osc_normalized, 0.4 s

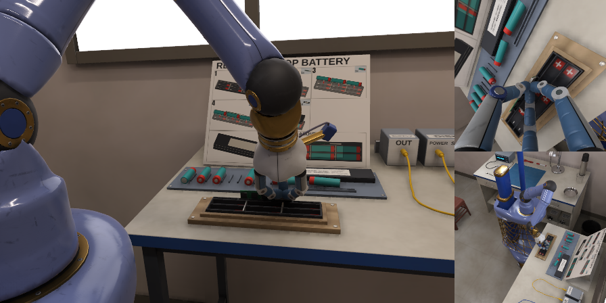R 398 -266 41, 54 2 -84, -84 -5 -54, 0, tips 0 -8 146, 6 4 146, -7 4 146. Base. Camera -195 -334 315, 91 27 -31, 26 -96 -5

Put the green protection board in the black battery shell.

[0.017, 0.013, 0.001, 0.009, 0.154, -0.001, 0.79, 0.000, -0.042, 0.009, 0.048, 0.027, 0.014, -0.041, 0.021, 0.010, 0.000, 0.000, 0.000]
